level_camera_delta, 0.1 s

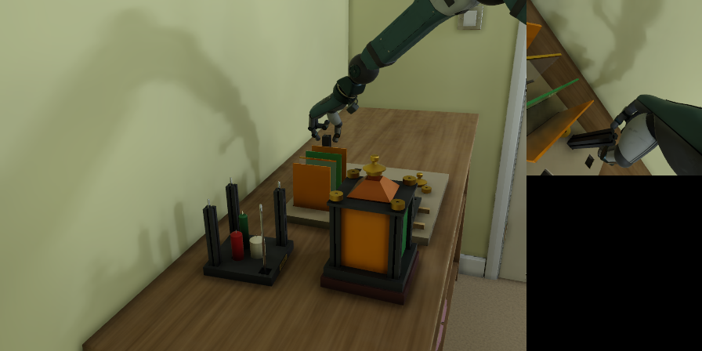R 150 435 1298, 12 96 26, -90 0 43, 21, tips 15 22 124, 15 72 125, 7 43 74. Base. Camera 1353, -2 38 92, 100 6 0

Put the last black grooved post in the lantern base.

R500500500500500500484t500512500i500488500m500500500 B500500500
